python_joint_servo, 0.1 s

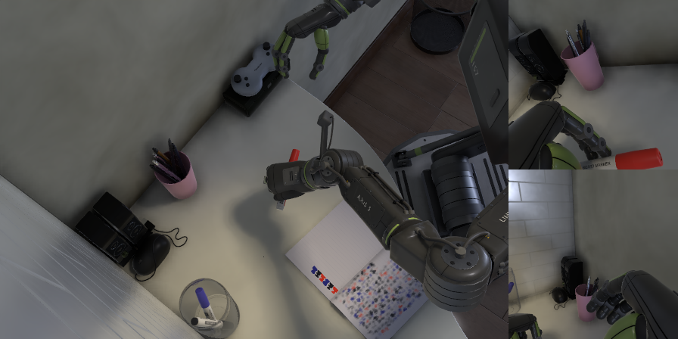R joints 82 53 -62 132 -129 64 -84, 463 -66 272, 27 64 -72, 95 -7 29, 42, tips 15 18 124, 21 76 126, 4 76 126, -12 76 122, -28 78 109. L joints 111 37 -121 110 60 -46 91, 522 85 90, 1 -24 -97, -100 7 -3, 8, tips 7 -30 124, 27 -49 125, 9 -56 125, -10 -38 58, -21 -41 53. Torso joints 285. Camera 531 564 1259, 4 -40 -91, -99 12 -10
right.servo_j([1.439, 0.928, -1.089, 2.310, -2.253, 1.124, -1.462])
right.gripper.move(0.042)
right.move_thumb(0.015, 0.018, 0.124)
right.move_index(0.021, 0.076, 0.126)
right.move_middle(0.004, 0.076, 0.126)
right.move_ring(-0.012, 0.076, 0.122)
right.move_little(-0.028, 0.078, 0.109)
left.servo_j([1.944, 0.644, -2.108, 1.925, 1.040, -0.795, 1.589])
left.gripper.move(0.008)
left.move_thumb(0.007, -0.030, 0.124)
left.move_index(0.027, -0.049, 0.125)
left.move_middle(0.009, -0.056, 0.125)
left.move_ring(-0.010, -0.038, 0.058)
left.move_little(-0.021, -0.041, 0.053)
torso.move(0.285)

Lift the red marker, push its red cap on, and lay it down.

right.servo_j([1.437, 0.928, -1.090, 2.312, -2.257, 1.123, -1.460])
right.gripper.move(0.043)
right.move_thumb(0.015, 0.018, 0.125)
right.move_ring(-0.012, 0.077, 0.122)
right.move_little(-0.027, 0.078, 0.109)
left.servo_j([1.938, 0.515, -2.153, 1.871, 1.031, -0.838, 1.548])
left.gripper.move(0.000)
left.move_thumb(0.018, -0.063, 0.112)
left.move_index(0.019, -0.035, 0.118)
left.move_middle(0.005, -0.039, 0.116)
left.move_little(-0.021, -0.040, 0.053)
torso.move(0.286)
